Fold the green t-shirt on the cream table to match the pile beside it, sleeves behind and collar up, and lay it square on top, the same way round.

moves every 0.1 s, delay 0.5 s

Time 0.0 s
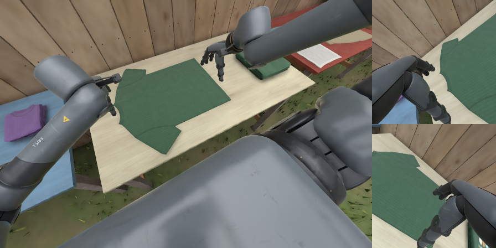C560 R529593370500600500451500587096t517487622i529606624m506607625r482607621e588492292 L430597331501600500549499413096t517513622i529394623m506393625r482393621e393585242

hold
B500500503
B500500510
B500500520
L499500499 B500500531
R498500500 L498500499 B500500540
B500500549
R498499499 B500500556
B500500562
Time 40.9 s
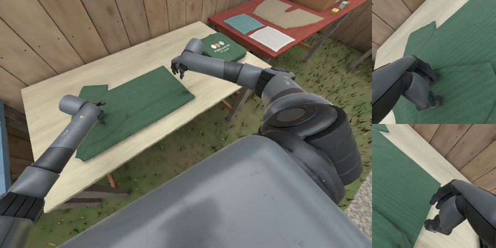C560 R490636413500600500438500578036t517521624i526573625m506573624r485573621e570576332 L387655347510598486559483421036t517480624i526427625m506427625r485427621e400592244

L497499504
L497500504
L497500505
L497500505
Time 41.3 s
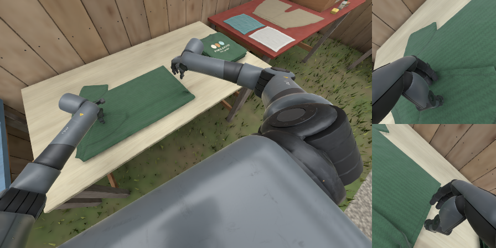C560 R490636413500600500438500578036t517521624i526573625m506573624r485573621e570576332 L385655349510598486559483421036t517480624i526427625m506427625r485427621e400591246

L497500504
L496500504
L496499504
L496500504
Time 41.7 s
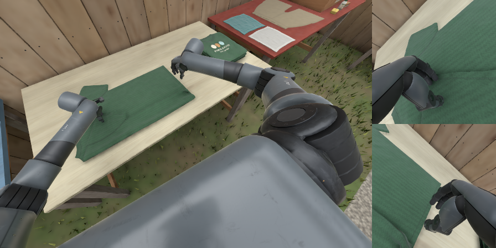C560 R490636413500600500438500578036t517521624i526573625m506573624r485573621e570576332 L384655351510598486559483421036t517480624i526427625m506427625r485427621e401590248

L497500505
L497500505
L497499504
L497500504
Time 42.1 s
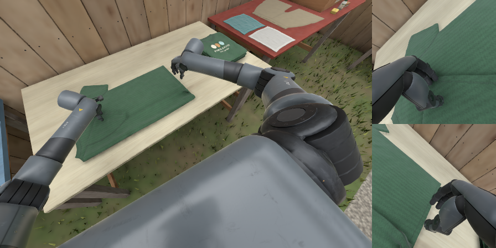C560 R490636413500600500438500578036t517521624i526573625m506573624r485573621e570576332 L382655353510598486559483421036t517480624i526427625m506427625r485427621e402589251

L497500504
L496500504
L497499505
L497500505
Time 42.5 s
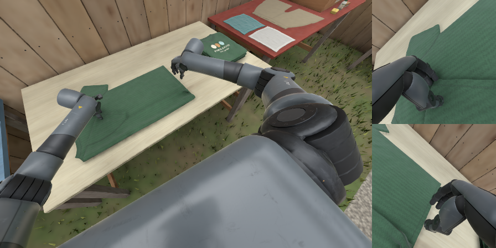C560 R490636413500600500438500578036t517521624i526573625m506573624r485573621e570576332 L381655355510598486559483421036t517480624i526427625m506427625r485427621e403588253

L496500504
L497500504
hold
L500500501
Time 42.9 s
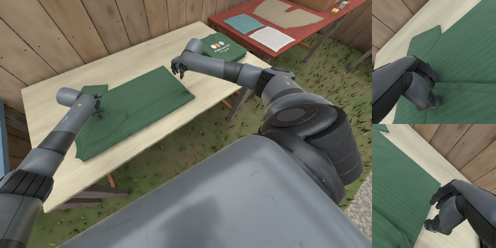C560 R490636413500600500438500578036t517521624i526573625m506573624r485573621e570576332 L380655357510598486559483421036t517480624i526427625m506427625r485427621e404587256

hold
hold
L499495500502500500500
L499490500503501501500
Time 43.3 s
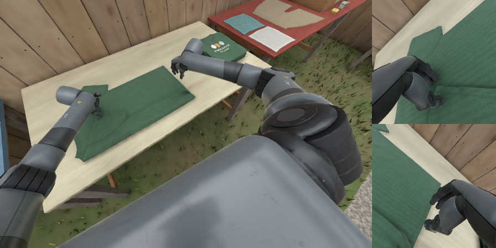C560 R490636413500600500438500578036t517521624i526573625m506573624r485573621e570576332 L378655358510598486559483421036t517480624i526427625m506427625r485427621e405586258

L498486501503502502500e490497492
L498481503504502503500
L497476504505503503500
L495475504506504503500
L494476505505504503500
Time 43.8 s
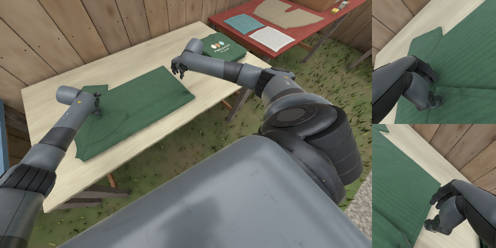C560 R490636413500600500438500578036t517521624i526573625m506573624r485573621e570576332 L378653359509599488558485420036t517480624i526427625m506427625r485427621e404586257

L495480505504504503500
L495485505503503502500
L496490504502502501500
hold
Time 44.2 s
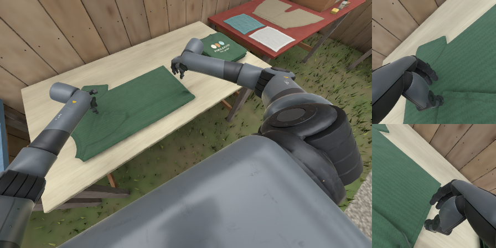C560 R490636413500600500438500578036t517521624i526573625m506573624r485573621e570576332 L376643361504600495555494417036t517480624i526427625m506427625r485427621e399585253

hold
hold
R500500499 L500500499
R500500498 L501500498 B501500499
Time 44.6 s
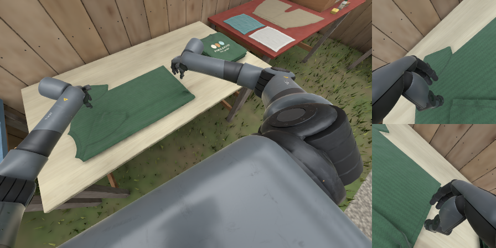C560 R490636413500600500438500578036t517521624i526573625m506573624r485573621e570576332 L374637363501600500551499414036t517480624i526427625m506427625r485427621e397583252

R500500497 L501499497 B503500498
R501500497 L500500495 B504500497
R500500496 L500501494 B505500496
R500500494500499500500 L501500492 B506500495
R500499493 L501500490500499500500 B508500494
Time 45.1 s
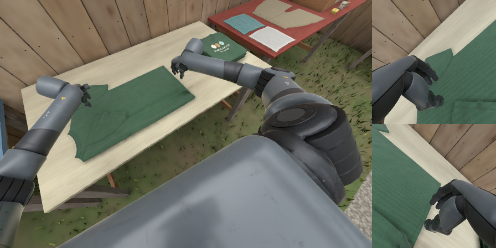C560 R490636412500600500438500578036t517521624i526573625m506573624r485573621e570576332 L374636363501600500551500414036t517480624i526427625m506427625r485427621e397583252

R499500492500499500500 L500500488 B509500493
R498500490 L500500486500499500500 B510500492
R498501489500499500500 L500500485500499500500 B511500492
R497500488500498500500 L499500483500498500500 B512500492
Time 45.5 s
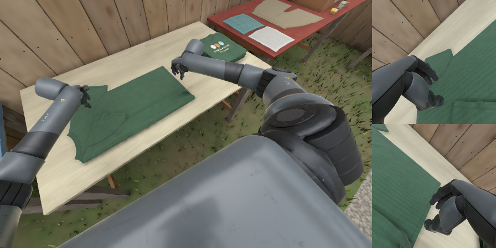C560 R490636411500600500437500578036t517521624i526573625m506573624r485573621e572577331 L374636360501600500551500414036t517480624i526427625m506427625r485427621e396584249

R496500487500498500500 L499500481500498500500 B512500491
R496500487500498500500 L499500480500498500500 B513500490
R496500486 L500500479e493500479 B514500490
R496500486500498500500 L499500478500498500500e493499478 B515500490
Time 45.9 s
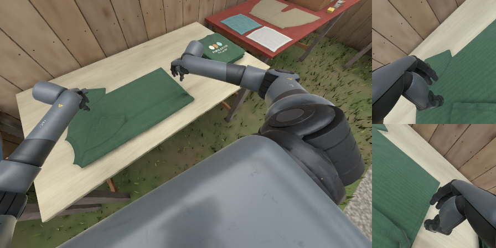C560 R490636407500600500436500577036t517521624i526573625m506573624r485573621e574577330 L375636355501600500552500415036t517480624i526427625m506427625r485427621e393586243

R495500485499498500500 L499501477 B516500489
R495500484499498500500 L499500476500498500500 B516500488
R495500484500498500500 L500500476 B516500488
R495500483500498500500 L500500475499498500500 B516500488
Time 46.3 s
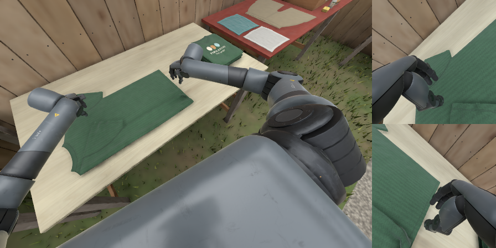C560 R488636401500600501434500575036t517521624i526573625m506573624r485573621e576577329 L374636346500600501555500416036t517480624i526427625m506427625r485427621e391587235

R495500483500497500500 L499500474499497500500 B517500488
R495500483500497500500 L499500474500497499500 B517500488
R494500483500498500500 L499500475500498499500 B517500488
R495500483500498500500 L500501475500498500500 B516500488
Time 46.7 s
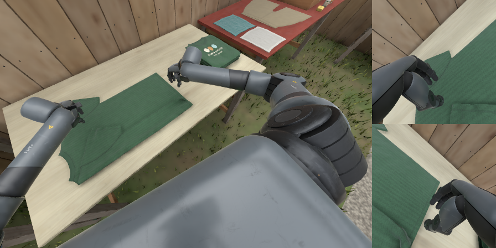C560 R486636394500600500432500573036t517521624i526573625m506573624r485573621e578578327 L374636336500600501557501418036t517480624i526427625m506427625r485427621e389587224

R495500484500497500500 L501500475500498500500 B516500488
R495500484 L501500475499498500500e498492477 B516500489
R495500484499498500500 L500499476499498500500e498491478 B515500489
R495500485499497500500 L500500477500497500500e500492478 B514500490
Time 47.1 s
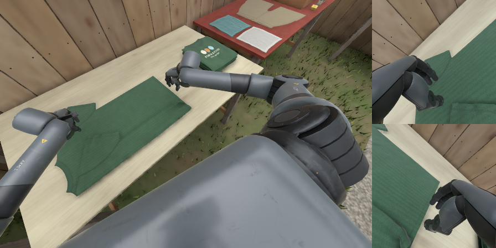C560 R483636386500600501429500571036t517521624i526573625m506573624r485573621e580579325 L374636323501600501561500420036t517480624i526427625m506427625r485427621e388587212

R496500485500497500500 L501500477 B514500490
R496500486 L501500478500498500500 B514500491
R496500487500498500500 L501501480 B513500491
R496500488 L500500482500498500500 B511500492
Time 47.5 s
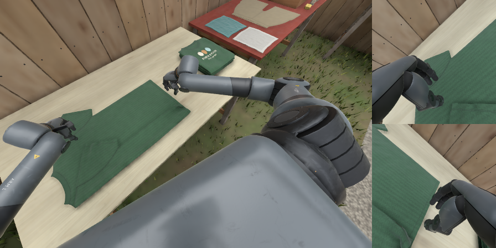C560 R481636380500600501427500569036t517521624i526573625m506573624r485573621e581580325 L374636314500600501563500422036t517480624i526427625m506427625r485427621e387584203

R496500489500498500500 L500500482499498500500 B510500492
R496499489 L501500483500498500500 B509500493
R497499491500499500500 L501500485 B508500494
R496500492500498500500 L500500487500499500500 B507500496
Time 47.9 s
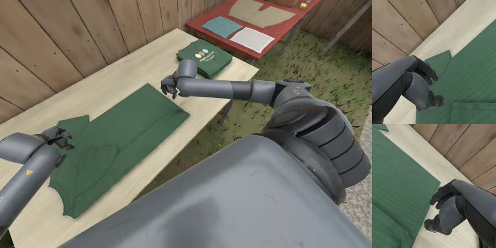C560 R479636373500600500424500565036t517521624i526573625m506573624r485573621e581581323 L374636303500600501566500424036t517480624i526427625m506427625r485427621e389581193

R496500493 L500500489 B506500496
R497500495500499500500 L500500491500499500500 B505500497
R498500496 L500500493 B504500498
R498500497500499500500 L499500495499499500500 B502500499
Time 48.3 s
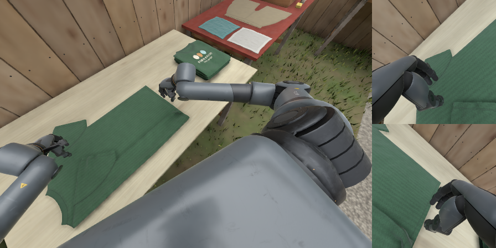C560 R477636368500600500423500564036t517521624i526573625m506573624r485573621e582581322 L374636295500600501568501426036t517480624i526427625m506427625r485427621e390578186

R498500498 L499499497
R498499499 L499499498500499500500
L500500498
L500500499
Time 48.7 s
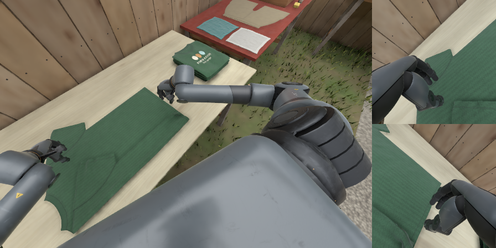C560 R476636366500600500422500562036t517521624i526573625m506573624r485573621e581582322 L374637291500600501569501427036t517480624i526427625m506427625r485427621e390576182

hold
hold
R497500503t500497500i500502500m500502500r500503500 L496500503t500503500i500498500m500498500r500498500
R493500507 L492500507500501500500
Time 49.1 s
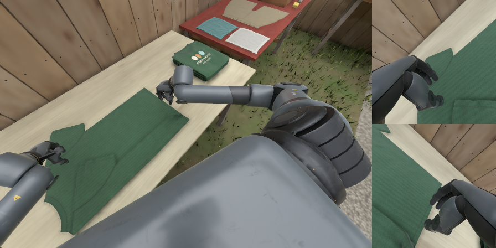C560 R475636365500600500421500562036t517521624i526573625m506573624r485573621e581582323 L374636290500600500570500428036t517480624i526427625m506427625r485427621e391576182

R490500510i500502500m500502500r500502500 L489500510t500502500
R488501511 L487500511500501500500
R487501513 L485500512500502500500
R485501515500501500500 L484501514500503500500
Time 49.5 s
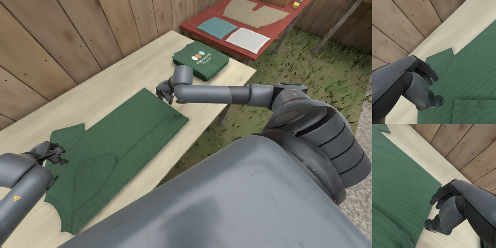C560 R474636367500600500421500562038t517519624i526574625m506574624r485575621e580583323 L372636291500600501569500428038t517481624i526426625m506426625r485426621e390576183

R483501518 L481501517500503500500
R481501519 L478501519500502500500
R479502521 L476502521500503500500
R478503522500501500500 L475503521500504500500
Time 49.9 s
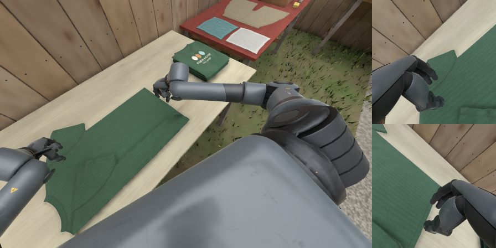C560 R469636372500600500421500562041t517518624i526575625m506575624r485576621e574584326 L367637296500600500567500426040t517482624i526425625m506425625r485425621e389577187

R477505522 L474504522500504500500
R476505522501501501500 L474505522501503500500
R477506522501501501500 L475506521501503501500
R479507520 L476506519500504501500
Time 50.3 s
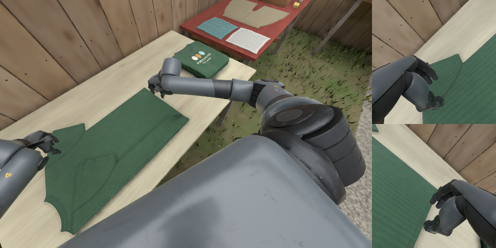C560 R461637379501600500422501562041t517518624i526575625m506575624r485576621e564585329 L358637304501600500565499424040t517482624i526425625m506425625r485425621e386579196

R480507517500501500500 L478506517500504500500
R481507515 L480507515500503500500
R483510513 L482510513500503501500
R486513511 L485512512
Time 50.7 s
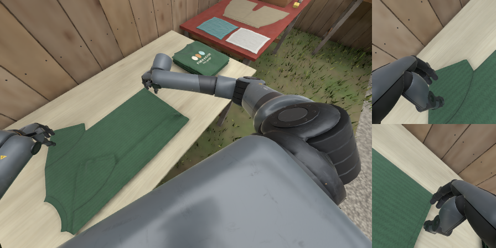C560 R451640389500600500423500564041t517518624i526575625m506575624r485576621e550585332 L347640313501600500560500420040t517482624i526425625m506425625r485425621e385580207

R489515509 L488514509501501500500
R491515508 L490516508500502500500
R492514506 L492515506
R494513505 L494514505
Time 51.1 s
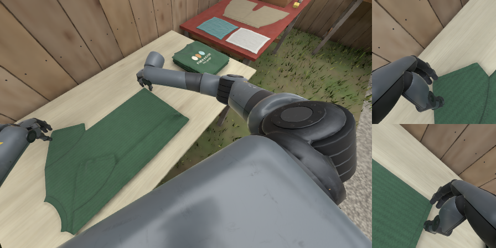C560 R443644396500600499423501564041t517518624i526575625m506575624r485576621e536583333 L337643320500600500556499417040t517482624i526425625m506425625r485425621e385581218

R495512504 L495512504
R496509503 L497510503501501500500
R498505501 L498505502
L499501500
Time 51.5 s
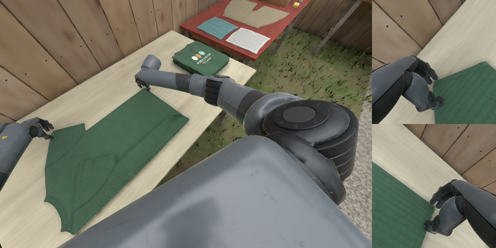C560 R438650399500600499423501564041t517518624i526575625m506575624r485576621e526583331 L333650324500600500554499416040t517482624i526425625m506425625r485425621e387583226

hold
hold
hold
hold
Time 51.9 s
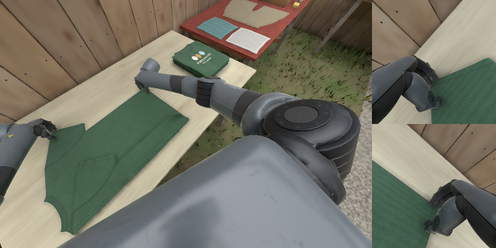C560 R437654401500600500423501564041t517518624i526575625m506575624r485576621e521582329 L331654326500600500553500415040t517482624i526425625m506425625r485425621e388584230

R500501500 L500501500
R500502500 L500502499
R500502500 L500503500
R500502500 L500504500
R500503500 L501503500
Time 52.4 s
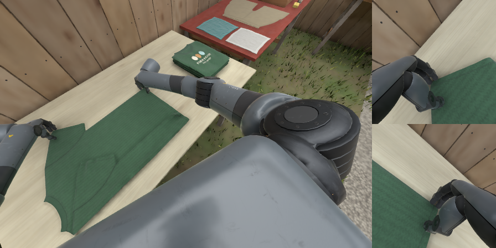C560 R436654401500600500423500564041t517518624i526575625m506575624r485576621e521582329 L331654326500600500553500415040t517482624i526425625m506425625r485425621e388584230

R500503500 L501503500
R501503500 L500503500
R501503500 L500503500
R500503500 L500503500
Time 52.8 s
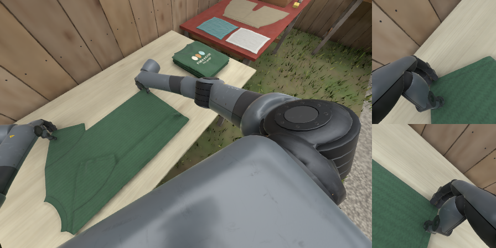C560 R436655401500600500423500564041t517518624i526575625m506575624r485576621e520583329 L331656326500600500553500415040t517482624i526425625m506425625r485425621e388584231

R499503500 L500503500
R500503500 L500503500
R500503500 L500504499
R500504500
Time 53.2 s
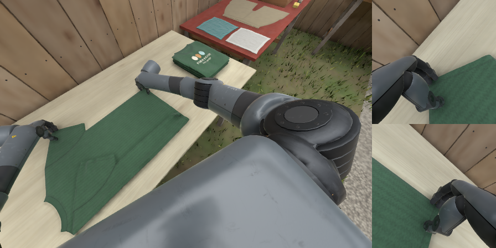C560 R437657401500600500423500564041t517518624i526575625m506575624r485576621e519583328 L331657326500600500553500415040t517482624i526425625m506425625r485425621e389584232

L500504500
hold
Lm500499500
hold
